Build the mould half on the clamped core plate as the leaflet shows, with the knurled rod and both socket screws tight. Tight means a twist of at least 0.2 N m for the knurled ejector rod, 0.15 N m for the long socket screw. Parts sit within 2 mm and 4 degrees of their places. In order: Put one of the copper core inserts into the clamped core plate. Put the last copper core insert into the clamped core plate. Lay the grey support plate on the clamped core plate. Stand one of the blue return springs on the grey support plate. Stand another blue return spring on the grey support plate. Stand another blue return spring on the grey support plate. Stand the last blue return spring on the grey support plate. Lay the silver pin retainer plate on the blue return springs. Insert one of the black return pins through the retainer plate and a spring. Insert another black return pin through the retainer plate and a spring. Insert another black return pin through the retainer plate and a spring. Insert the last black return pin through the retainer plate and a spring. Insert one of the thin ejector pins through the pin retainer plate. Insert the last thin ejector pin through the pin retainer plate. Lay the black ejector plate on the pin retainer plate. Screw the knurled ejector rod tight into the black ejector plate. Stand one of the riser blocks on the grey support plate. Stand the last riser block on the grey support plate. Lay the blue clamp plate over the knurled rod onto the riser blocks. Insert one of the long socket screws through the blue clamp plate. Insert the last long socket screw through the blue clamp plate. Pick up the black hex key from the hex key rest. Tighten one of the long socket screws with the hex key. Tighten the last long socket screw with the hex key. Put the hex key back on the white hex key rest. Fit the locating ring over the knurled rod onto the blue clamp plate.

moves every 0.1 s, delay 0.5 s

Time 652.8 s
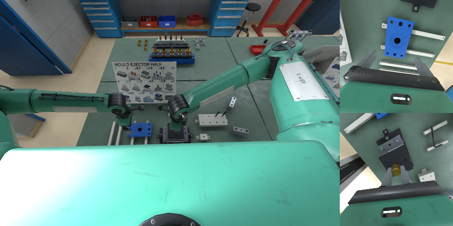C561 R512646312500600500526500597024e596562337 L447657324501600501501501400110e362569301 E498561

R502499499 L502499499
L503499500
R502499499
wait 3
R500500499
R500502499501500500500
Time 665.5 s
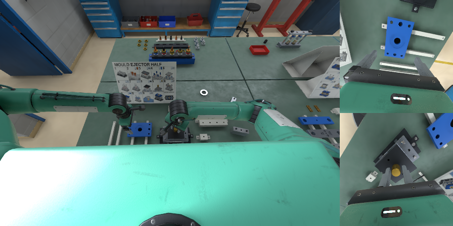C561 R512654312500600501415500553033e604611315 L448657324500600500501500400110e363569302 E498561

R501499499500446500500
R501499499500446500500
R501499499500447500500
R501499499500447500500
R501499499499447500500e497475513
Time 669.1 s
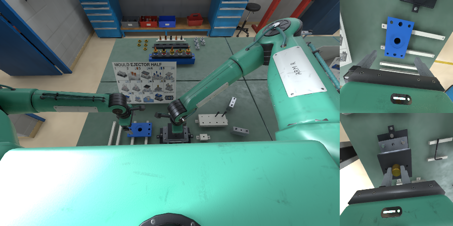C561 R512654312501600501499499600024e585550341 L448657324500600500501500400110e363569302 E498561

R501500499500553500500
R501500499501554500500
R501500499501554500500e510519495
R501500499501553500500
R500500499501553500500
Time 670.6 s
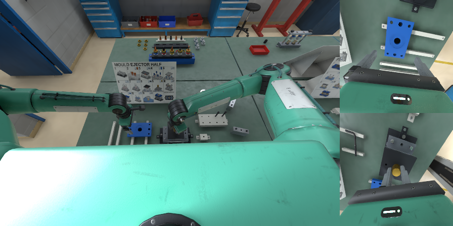C561 R512654312501600500538500407024e600581332 L448657324500600500501500400110e363569302 E498561

R500500499501553500500
R500500500501554500500e502521488
R500500500501553500500
R500500500501553500500
R500500500501553500500
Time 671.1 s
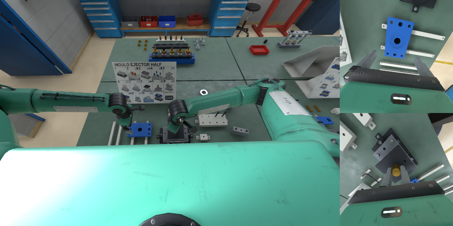C561 R512654312501600500441501420024e603593326 L448657324500600500501500400110e363569302 E498561

R500500500501550500500
R500500500501531500500
R500500500501511500500
hold
hold
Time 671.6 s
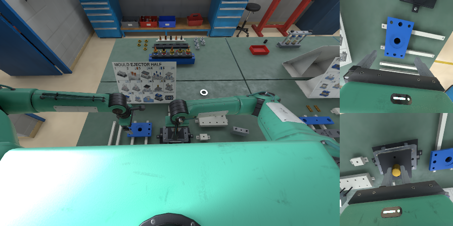C561 R512654312500600500400500508024e604605319 L448657324500600500501500400110e363569302 E498561

R501500500501499500510
R501500500501499500509
hold
hold
R500499498500496500500
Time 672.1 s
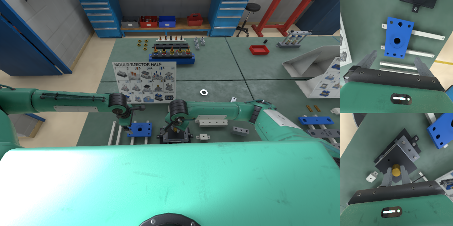C561 R512654312500600500415500553024e604612314 L448657324500600500501500400110e363569302 E498561

R500499498500477500500e500487510
R500499499500457500500
R501499499500448499500
R501499499500446500500
R501499499500445500500
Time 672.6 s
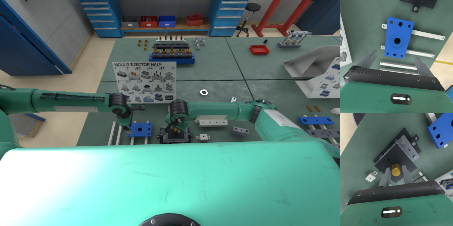C561 R512654312500600501415500553033e604611314 L448657324500600500501500400110e363569302 E498561

R501499499500446500500e499475515
R501499498500446500500
R501499499500446500500
R501499499500446500500
R501499499500446500500
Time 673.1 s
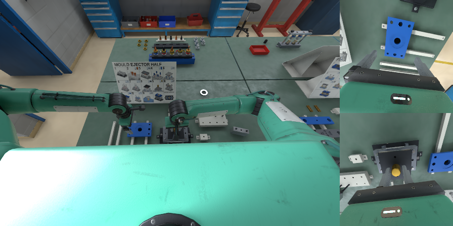C561 R512654312501600501402501481033e604602321 L448657324500600500501500400110e363569302 E498561

R501499499499446500500e494477510
R500499499499446499500
R500499499500446500500
R501500499500446500500e494477509
R501499499500446500500
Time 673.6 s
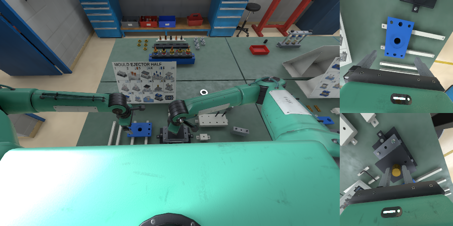C561 R512654312501600502467502406033e602589328 L448657324500600500501500400110e363569302 E498561

R500499499500446500500
R500499499499446500500
R501499499500446499500
R501499499500446500500e489475507
R501499499500450500500
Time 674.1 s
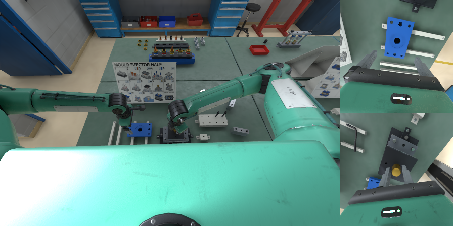C561 R512654312501600501564501423033e599577334 L448657324500600500501500400110e363569302 E498561

R501499499500469500500
R501500498500489500500
hold
R501499499500500500500
hold
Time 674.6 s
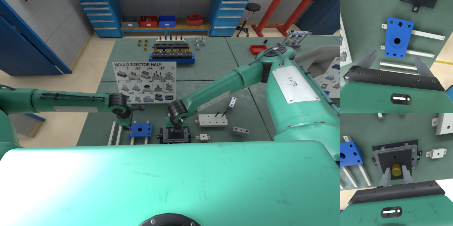C561 R512654312500600501599499515033e594565338 L448657324500600500501500400110e363569302 E498561

R501499499500500500479
hold
hold
hold
R501500499500504500500
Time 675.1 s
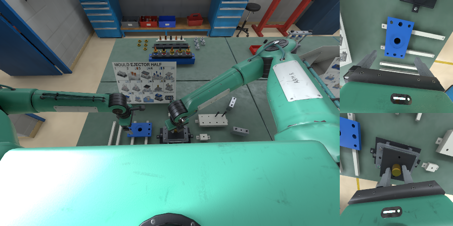C561 R512654312500600501591499542033e592562339 L448657324500600500501500400110e363569302 E498561

R501500499500524500500
R501500499500546500500
R501500499500556500500
R501500499500558500500
R501500499500558500500e510521493
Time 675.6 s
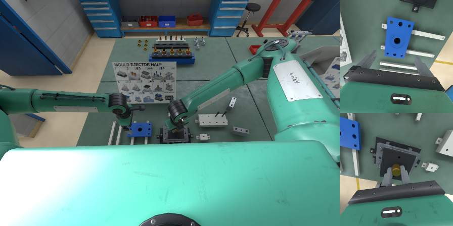C561 R512654312501600501591499541024e592562339 L448657324500600500501500400110e363569302 E498561

R501500499500558501500
R501500499501558501500
R501500499501557500500
R501500499501557501500
R501500499501558501500e507520490
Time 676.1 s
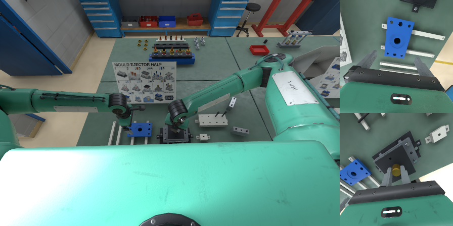C561 R512654312501600501589500454024e597572336 L448657324500600500501500400110e363569302 E498561

R501500499501557500500
R501500499501557500500
R501500499501557500500
R501500499501554500500
R501500499501540500500
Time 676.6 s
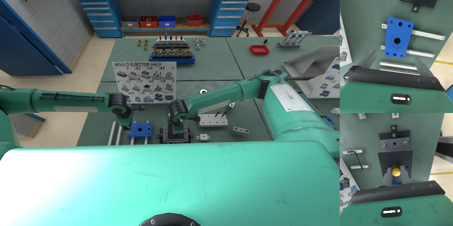C561 R512654312501600501499501400024e601585330 L448657324500600500501500400110e363569302 E498561

R501500499501523500500
R501500499501516500500
R500500499501515500500
R500500499501515500500
R501500499501515500500e500503498
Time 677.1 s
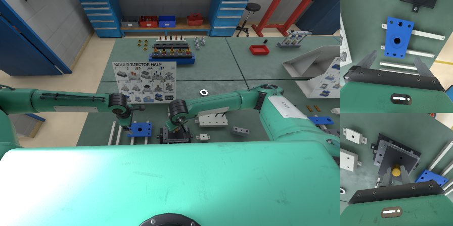C561 R512654312501600500414501450024e604597324 L448657324500600500501500400110e363569302 E498561

R501500499501515500500
R500499499500495500500
hold
hold
hold
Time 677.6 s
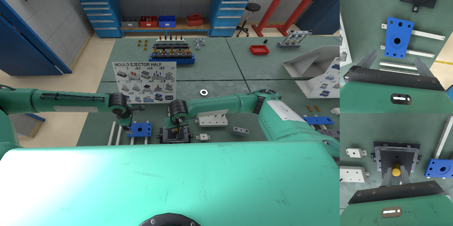C561 R512654312501600500402501479024e604602321 L448657324500600500501500400110e363569302 E498561

hold
R500499499500510500500
R500499499500519500500
R500498499501514500500
R500498499500506500500
hold
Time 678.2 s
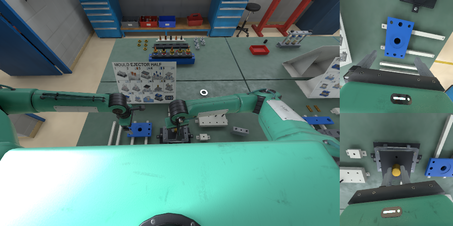C561 R512654312501600500402501478024e604601321 L448657324500600500501500400110e363569302 E498561

hold
R500486499501501500540
R504475500501499500540
R519475500500487500540
R536486501499474500540
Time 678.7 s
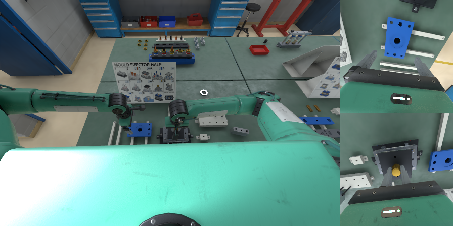C561 R512654312501600500400501495024e604603320 L448657324500600500501500400110e363569302 E498561

R547497502499466500536
R551506503500463500500
R551510503500462500500
R550511503500461500500
R549511502499461500500
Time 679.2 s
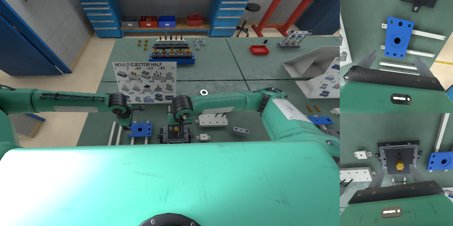C561 R518646313500600501402501481085e608599321 L448657324500600500501500400110e363569302 E498561

R550510503500462500500
R551510503500462500500
R550510503500462500500
R550510503500461500500e528476463
R549510503500461500500e523477465
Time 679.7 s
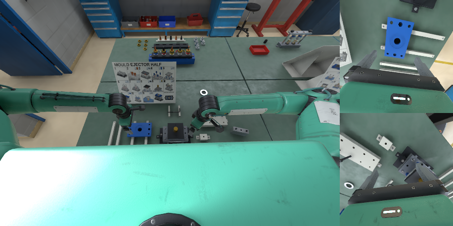C561 R544650314500600500438500422110e633585308 L448657324500600500501500400110e363569302 E498561

R549510503500462500500
R549511503501462500500
R549511503501462500500
R550510503500461500500
R549510503500462500500
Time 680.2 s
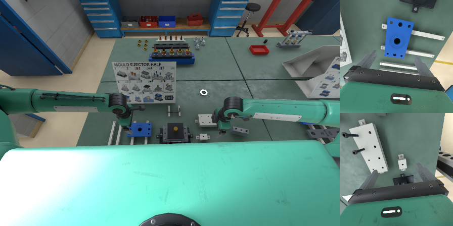C561 R572656316500600500506500400110e652572287 L448657324500600500501500400110e362569302 E498561

R547509503500463500500
R541508502501467500500
R534507502501473499500
R524505501500481499500
R514502500500488500500
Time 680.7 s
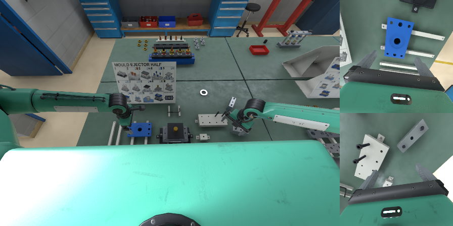C561 R599663319499600500571500429110e661563267 L448657324500600500501500400110e362570302 E498561

R507500500500493500500
R503499500
R501499499500499499500
R500499499
hold
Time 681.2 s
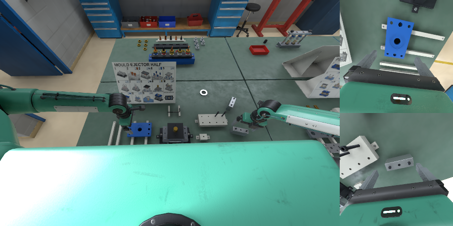C561 R618667320500600500596500472110e663560258 L448657324500600500501500400110e362570302 E498561

hold
hold
hold
R497499499
hold
hold
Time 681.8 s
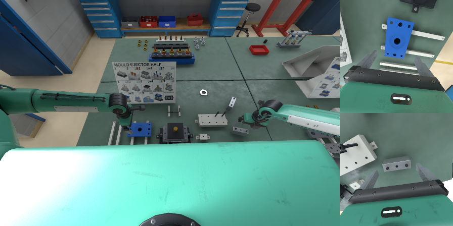C561 R619667320500600500597500477110e663560257 L448657324500600500501500400110e362570302 E498561

hold
R500507497
R501515495501501500500
R500521496
R500523497
R500520498
R499515498
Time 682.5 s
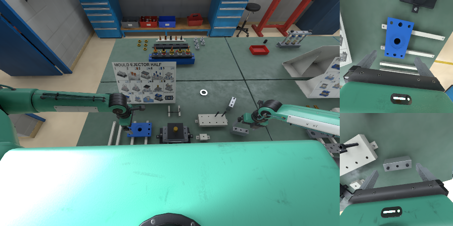C561 R619667320500600500597500477110e663560257 L448657324500600500501500400110e362570302 E498561

R499508499
R499503499
hold
hold
hold
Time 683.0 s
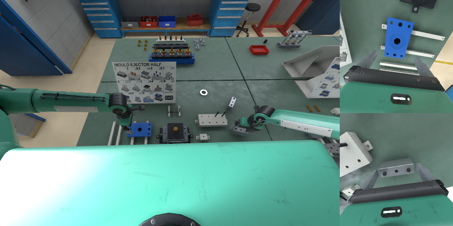C561 R619678319500600500597500476110e662563261 L448657324500600500501500400110e362570302 E498561

R500499499500500500460
R500499499500500500460
R499499499500500500460
R499499499500500500490
R498493499500501500490
R497482499500501500490
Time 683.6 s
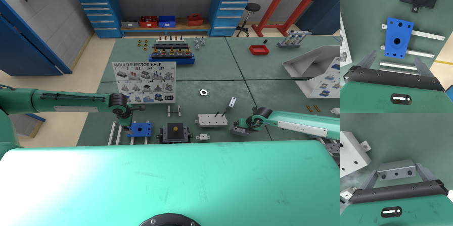C561 R619681319500600500597500476110e662564263 L448657324500600500501500400110e362570302 E498561

R485474499500506500500
R463470497500515500500e498498508
R446473495500522500500e496501519
R440476496501524500500
R440478495500524500500
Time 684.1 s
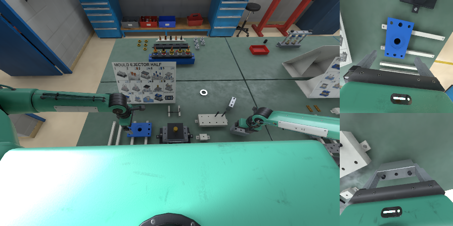C561 R619680318500600500597500475096e662564262 L447657324500600500501500400110e362569302 E498561

R440478495500525501500
R440478494500525501500
R440478494500525500500e478517544
R440478495500525500500e473517547
R440478495500525501500e468519546
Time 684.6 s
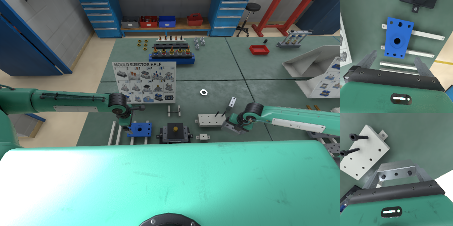C561 R596667317501600500583500444096e661564268 L447657324500600500501500400110e362569302 E498561

R441479494500525501500e464520545
R443479494500524500500e458519546
R448480495500522500500e459517541
R456483496500519501500e464514531
R467487496500514501500e469509523
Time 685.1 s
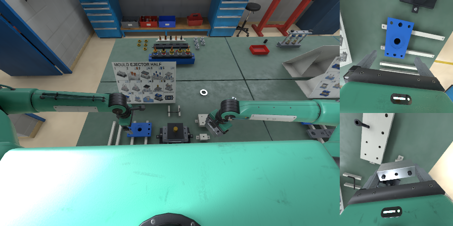C561 R563657315500600500548500412096e651573290 L448657324500600500501500400110e362569302 E498561

R479490497500509500500
R488492498501506500500
R494494498
R497495498500501501500
R499496499
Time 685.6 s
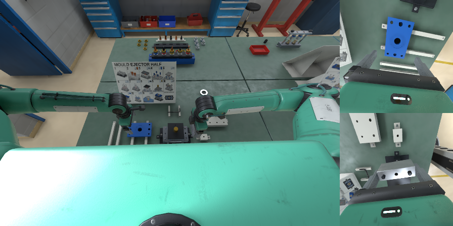C561 R536649313500600500509500400096e630584312 L448657324500600500501500400110e363569302 E498561

R500496499500500500500
hold
hold
hold
hold
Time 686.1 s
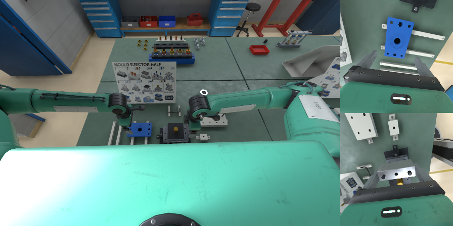C561 R531647313499600500501500400096e623586317 L448657324500600500501500400110e363569302 E498561

R501497498
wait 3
R499496499
R497498499
R496499499501500499500
R496499498
